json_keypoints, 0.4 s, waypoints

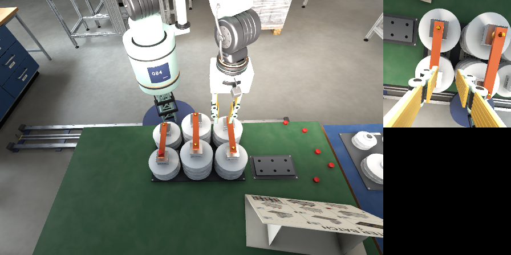R 669 158 256, 0 -2 -100, -34 -94 2, 42. Base. Camera 1078 -78 852, -56 14 -82, 32 94 -6
{"arm": {"points": [668.5, 161.1, 375.5, 679.2, 187.5, 254.9, 658.2, 129.3, 256.1]}, "base": [0.0, 0.0, 0.000]}

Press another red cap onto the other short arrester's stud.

{"arm": {"points": [661.9, 310.2, 329.8, 672.7, 339.3, 209.8, 651.8, 281.0, 209.8]}, "base": [0.0, 0.1, 0.000]}
